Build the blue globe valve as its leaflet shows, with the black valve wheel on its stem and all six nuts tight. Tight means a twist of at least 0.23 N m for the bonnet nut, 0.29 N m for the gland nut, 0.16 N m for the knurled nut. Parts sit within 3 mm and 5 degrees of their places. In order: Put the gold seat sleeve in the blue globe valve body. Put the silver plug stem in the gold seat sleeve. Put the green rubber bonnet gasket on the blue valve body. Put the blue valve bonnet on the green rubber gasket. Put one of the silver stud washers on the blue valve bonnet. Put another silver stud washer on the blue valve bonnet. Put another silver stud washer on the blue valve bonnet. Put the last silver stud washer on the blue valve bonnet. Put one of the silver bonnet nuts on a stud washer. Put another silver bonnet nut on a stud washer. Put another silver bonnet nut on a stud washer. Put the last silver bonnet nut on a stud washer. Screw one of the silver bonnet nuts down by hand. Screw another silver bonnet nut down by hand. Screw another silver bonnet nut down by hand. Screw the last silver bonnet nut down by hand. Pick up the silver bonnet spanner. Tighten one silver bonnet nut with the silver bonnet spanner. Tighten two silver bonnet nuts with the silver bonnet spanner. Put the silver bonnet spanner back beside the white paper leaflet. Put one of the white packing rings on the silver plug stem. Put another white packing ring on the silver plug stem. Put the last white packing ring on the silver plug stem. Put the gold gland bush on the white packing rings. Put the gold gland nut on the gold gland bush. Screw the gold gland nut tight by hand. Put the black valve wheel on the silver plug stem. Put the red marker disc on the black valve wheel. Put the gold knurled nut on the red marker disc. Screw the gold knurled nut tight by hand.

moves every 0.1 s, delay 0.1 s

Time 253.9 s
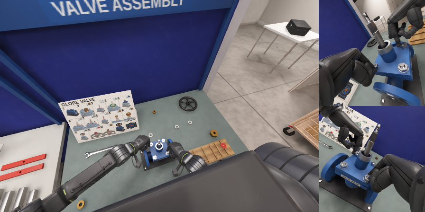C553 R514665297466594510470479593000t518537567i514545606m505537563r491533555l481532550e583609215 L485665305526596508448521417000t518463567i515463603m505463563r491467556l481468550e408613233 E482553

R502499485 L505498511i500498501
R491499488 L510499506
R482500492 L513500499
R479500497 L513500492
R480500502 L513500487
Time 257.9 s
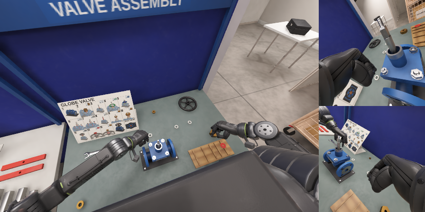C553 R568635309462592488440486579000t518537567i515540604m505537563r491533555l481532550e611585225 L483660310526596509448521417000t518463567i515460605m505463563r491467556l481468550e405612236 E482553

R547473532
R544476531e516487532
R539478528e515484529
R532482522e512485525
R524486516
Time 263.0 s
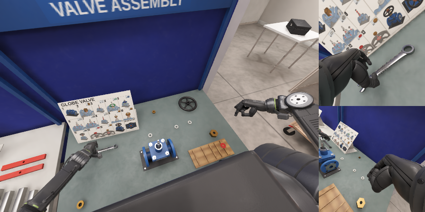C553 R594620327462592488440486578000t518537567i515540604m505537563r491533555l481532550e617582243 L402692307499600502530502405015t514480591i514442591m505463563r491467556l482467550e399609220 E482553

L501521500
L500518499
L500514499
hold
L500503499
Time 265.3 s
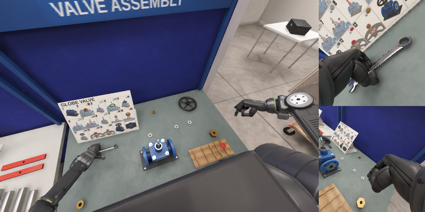C553 R594620327462592488440486578000t518537567i515540604m505537563r491533555l481532550e617583243 L402701307499600502531502405008t515475590i515446591m505463563r491467556l482467550e405614223 E482553

L500501499t500498500i500499500
Lt499501500i500501500
Lt500498499i501503499m500500498r501499498l500500499
Lt500498499i501505499m500500497r501500497l501500498
Lt501496499i501505499
L499497499m500500497r500500498l501500498
L499490498i500505499r500500498l500500498
L499480498t500495498m500500497r500500498l500500498
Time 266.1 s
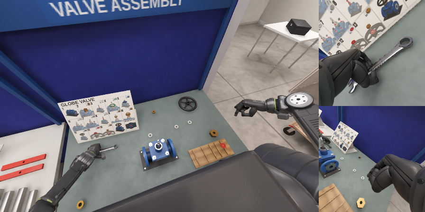C553 R594620327462592487440486578000t518537567i515540604m505537563r491533555l481532550e617582243 L402701307499600501531502405006t515475590i515448591m505463559r492466553l483467548e405614223 E482553

L499469499t500496498r500500498l500500498
L500460499
L500454499t500495498m500500498r499499498l500499499
L500452499
L500454499t501494498i501505498m500500498r500499498l500499499
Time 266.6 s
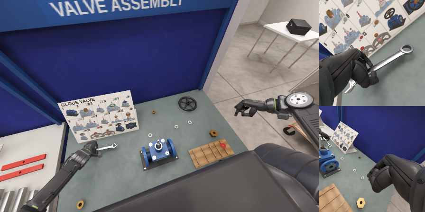C553 R594620327462592487440486578000t518537567i515540604m505537563r491533555l481532550e617582243 L402687307499600502531502405006t515475590i515449592m506463556r492466550l482467545e398609218 E482553

L500460499
L500467499
L499474500m500499499r500499499l500499499
L500479500
L500484499
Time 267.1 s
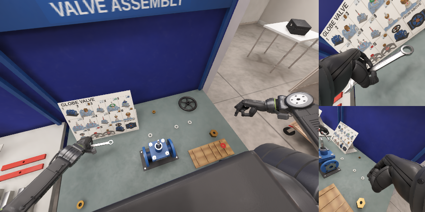C553 R594620327462592487440486578000t518537567i515540604m505537563r491533555l481532550e617582243 L402671307499600502531502405006t515475591i515450592m506463554r492465548l482465544e391602215 E482553

L500488499
L500491499
L499493499
L499494499e496495501
Le497496501
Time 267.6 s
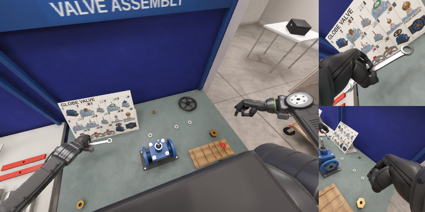C553 R594620327462592487440486578000t518537567i515540604m505537563r491533555l481532550e618582243 L402666307499600501531502405006t515475591i515450592m506462553r492464547l482465543e390600214 E482553

L500497499
hold
hold
hold
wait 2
B500498500
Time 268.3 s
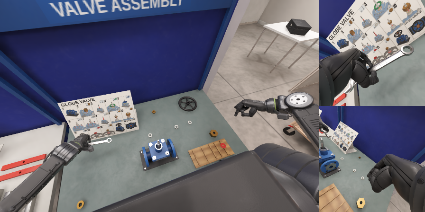C553 R594620327462592487440486578000t518537567i515540604m505537563r491533555l481532550e617583243 L402665307499600501531502405006t515475591i515450592m506462553r492464547l482465543e389599215 E482553

B500491500
B500481500
B500471500
B500463500
B499455500
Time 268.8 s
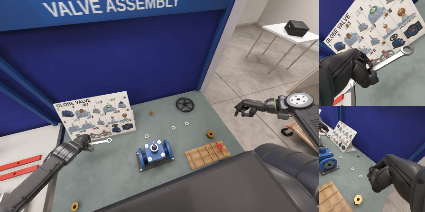C553 R595620327462592488440486578000t518537567i515540604m505537563r491533555l481532550e617583242 L403665307500600502531502405006t515475591i515450592m506462553r492464547l482465543e389599215 E482553

B499448500
B500444500
Lt502493497 B500441500
B499439500
B499440500
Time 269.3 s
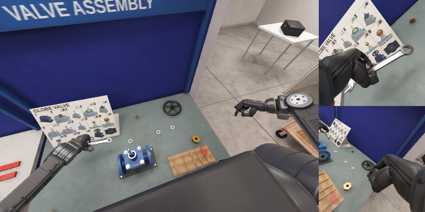C553 R595620327462592488440486578000t518537567i515540604m505537563r491533555l481532550e615583242 L402665307499600501531502405006t515475591i515450592m506462553r492464547l482465543e386599214 E482553

B500442500
B500445500
B499450500
B499457500
B500465500
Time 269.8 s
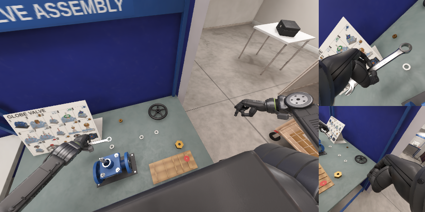C553 R594620327462592487440486578000t518537567i515540604m505537563r491533555l481532550e614582241 L402665307499600501531502405006t516474591i515450592m506462553r492464547l482465543e386599213 E482553

B500474500
B500484500
hold
hold
hold
